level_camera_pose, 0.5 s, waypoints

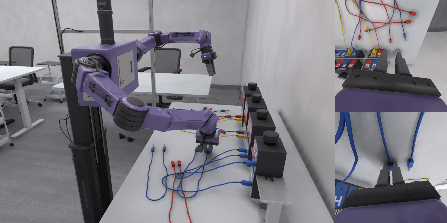R 174 576 990, 13 88 45, -96 0 28, 13. L 254 333 1445, 27 96 -13, 44 0 90, 26. Base. Camera 1446, -1 37 93, 100 1 0
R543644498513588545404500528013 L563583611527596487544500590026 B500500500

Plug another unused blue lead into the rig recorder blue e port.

R549628501533588533430500571000
